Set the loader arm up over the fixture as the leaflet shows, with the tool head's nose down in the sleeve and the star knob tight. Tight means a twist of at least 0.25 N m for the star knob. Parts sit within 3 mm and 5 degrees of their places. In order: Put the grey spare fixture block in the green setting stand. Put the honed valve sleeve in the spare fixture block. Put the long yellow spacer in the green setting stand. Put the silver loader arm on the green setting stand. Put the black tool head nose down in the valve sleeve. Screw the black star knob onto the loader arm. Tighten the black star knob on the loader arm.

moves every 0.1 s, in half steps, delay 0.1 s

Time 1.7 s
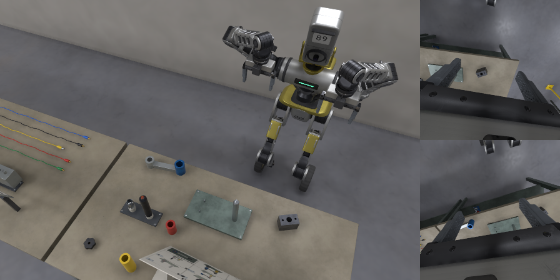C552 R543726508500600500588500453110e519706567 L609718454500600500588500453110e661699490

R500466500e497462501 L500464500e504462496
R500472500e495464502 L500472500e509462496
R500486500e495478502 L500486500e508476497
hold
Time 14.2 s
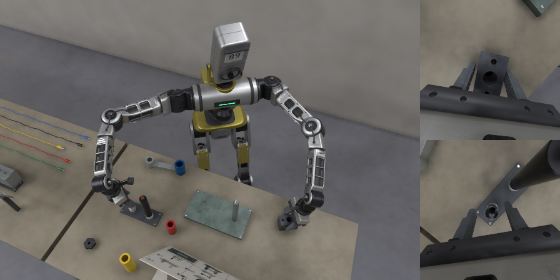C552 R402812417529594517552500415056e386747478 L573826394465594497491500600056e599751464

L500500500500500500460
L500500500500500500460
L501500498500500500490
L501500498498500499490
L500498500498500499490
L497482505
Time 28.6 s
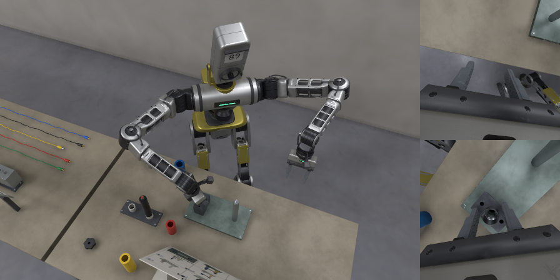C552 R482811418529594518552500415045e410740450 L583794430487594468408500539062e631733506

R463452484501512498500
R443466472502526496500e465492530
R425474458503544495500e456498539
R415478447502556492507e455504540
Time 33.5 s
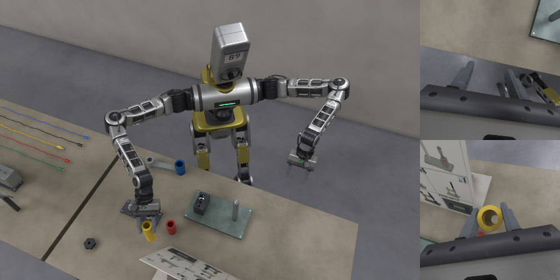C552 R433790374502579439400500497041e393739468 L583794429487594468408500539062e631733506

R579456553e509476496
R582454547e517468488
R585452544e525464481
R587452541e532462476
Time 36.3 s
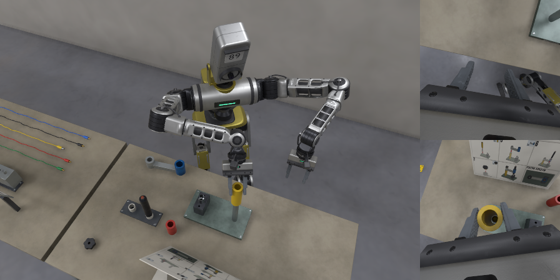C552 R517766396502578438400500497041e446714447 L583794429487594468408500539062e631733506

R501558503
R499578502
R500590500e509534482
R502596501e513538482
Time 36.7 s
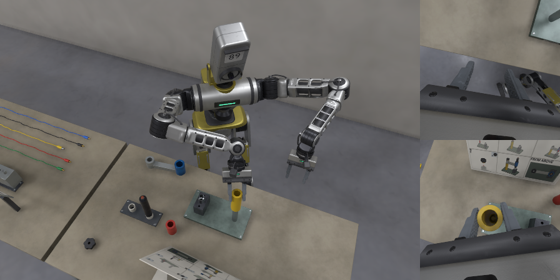C552 R517783396502579438400500497041e448720443 L583794429487594468408500539062e631733506

R501596503e512542481
R501590503e513542482
R501580503e516538486
R501558503e512530490
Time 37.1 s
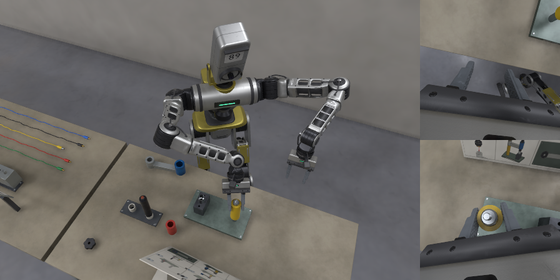C552 R517803396502579438400500497041e451729439 L583794429487594468408500539062e631733506

R501534503e507518495
R501514503
hold
hold
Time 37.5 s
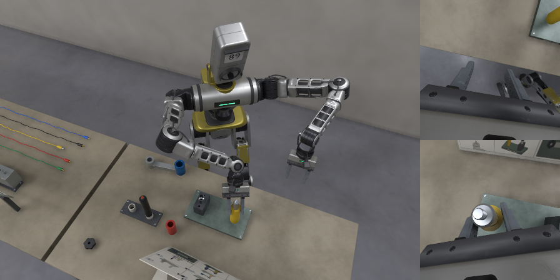C552 R517807396502579438400500497041e452732438 L583794429487594468408500539062e631733506

R501500503501498498515
hold
R501500503500500500500
hold
R500494500
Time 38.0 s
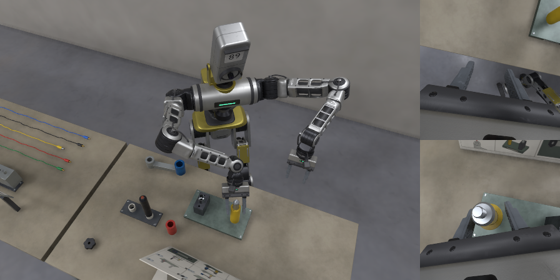C552 R517808397502579438400500497056e452732438 L583794430487594468408500539062e631733506

R499468511
R496444525500498500500
R493448537500488500500
R489468544500476500500
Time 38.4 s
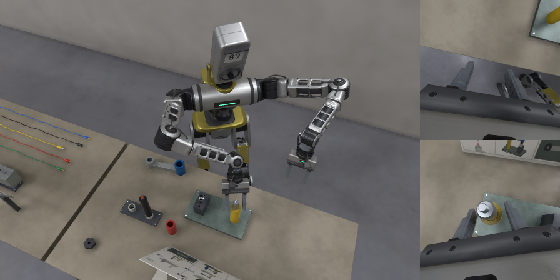C552 R517800401504578438400500495056e448727440 L583794430487594468408500539062e631733506

R481488556502456501500e434480516
R475500568502438501500e411488523
R471508573502428501500e399500528
R470510570502426501503e398508534
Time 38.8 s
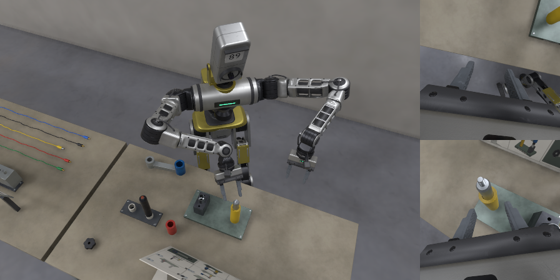C552 R512797414526579444409500458056e430724445 L583794430487594468408500539062e631733506

R470510565502426501500
R469510563502428501500e407522543
R469508554501434503500e426518541
R470508547501440503500
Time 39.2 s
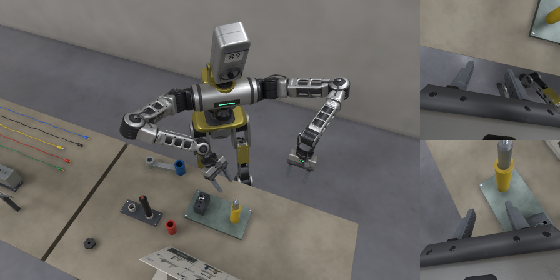C552 R506799428550580466444500417059e410728454 L583794430487594468408500539062e631733506

R472506542501444503500
R474506539499446502503e453532528
R472506538500446500504e452556525
R465508543501440503500e454566524
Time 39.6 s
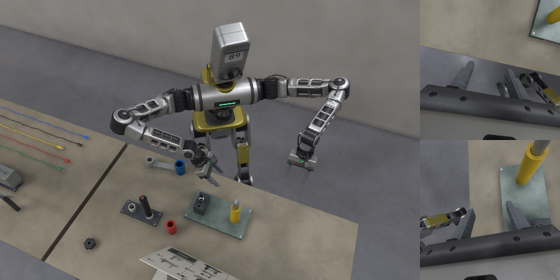C552 R500801437559580489482500402063e400734461 L583794430487594468408500539062e631733506

R460506549499432502500e464560522
R454506553499428502500
R449508553499426502504
R444508550499424502500
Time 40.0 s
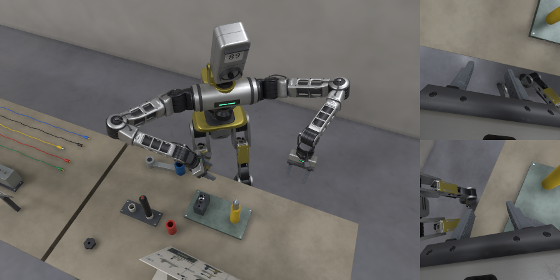C552 R490802448556581519532500405068e394744465 L583794429487594468408500539062e631733506

R439508550499424502500
R435508550499426502500
R429508549499426502504e502498501
R418510549498428504500
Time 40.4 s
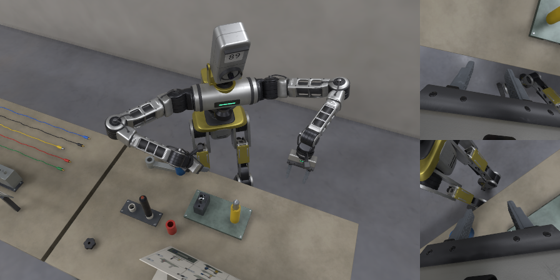C552 R475804460534581548582499442071e393745467 L583794430487594468408500539062e631733506

R409510549498434504500
R401510547499452502500
R398510543499476502500
R396512538
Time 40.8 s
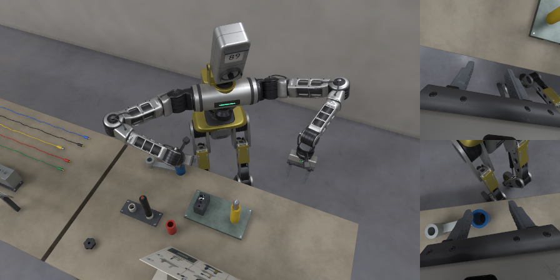C552 R457805470517581556596499473071e385749479 L583794429487594468408500539062e631734506

R396512533
R395514526
R395518522
R395524517
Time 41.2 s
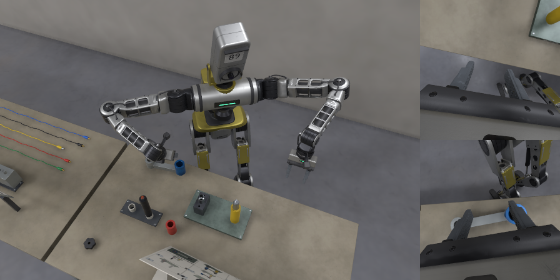C552 R435808477517581556597498474071e379756503 L583794430487594468408500539062e631734506

R398532512
R418542504
R446548500
R472538497
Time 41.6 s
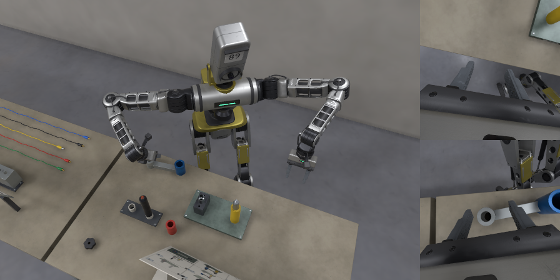C552 R416815479517581556596498474071e379757514 L583794430487594468408500539062e631734506

R489518499
R498504499
hold
hold
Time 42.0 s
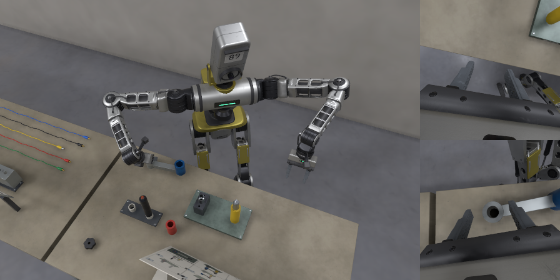C552 R414819479515582555597499474071e379757513 L583794429487594468408500539062e631734506

hold
R504512502501500503500
R506524505
R504532504499498502500
R502534501500498500483
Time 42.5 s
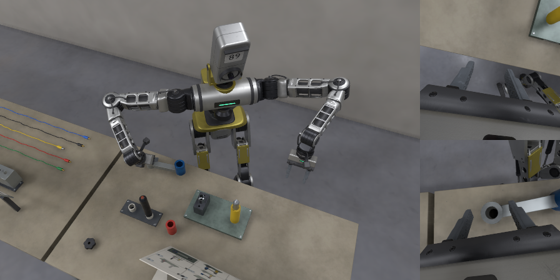C552 R414822480514582556597501474071e379757512 L583794429487594468408500539062e631734506

R500524500500500500500
R500510500498500499460
R500502500498500499460
R500500500500500500490
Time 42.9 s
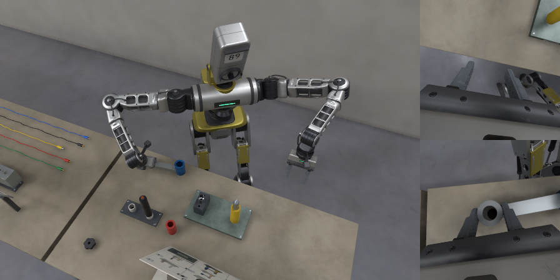C552 R414826479514582556597500475045e379756510 L583794429487594468408500539062e631733506

R500500500500500500490
R502498501500500500490
R506480496499502502500
R517458488500506500500
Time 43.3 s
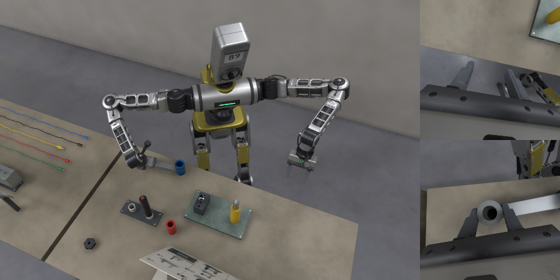C552 R415825479513582556597502474045e379756511 L583794429487594468408500539062e631734506

R546444471499522497500
R567440455499542497500
R579442445499556497500
R585446442498562495500
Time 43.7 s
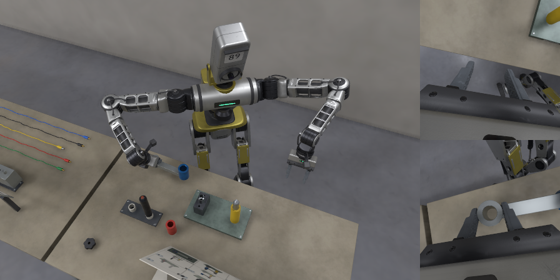C552 R427813471527583549585503448045e379756506 L583794429487594468408500539062e631734506

R585450442498566495500
R582454443497570496500
R578456443496572496500
R573456443496572496500e500504500
